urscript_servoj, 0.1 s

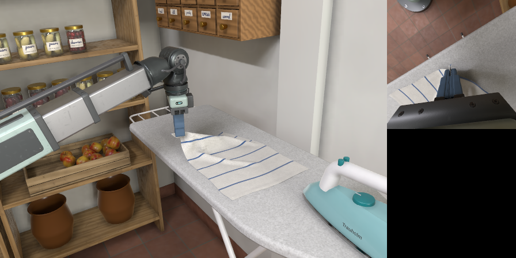R joints -5 104 92 141 0 -104 25, 757 69 964, 0 1 -100, 34 94 1, 3. Camera 351 -771 1371, 44 81 -40, 87 -50 -6
servoj([-0.0946, 1.8213, 0.092, 0.141, 0.0066, -1.8219, 0.4445])
rq_move(247)

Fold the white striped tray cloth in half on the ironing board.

servoj([-0.0529, 1.8636, 0.096, 0.144, -0.0025, -1.8668, 0.2609])
rq_move(240)
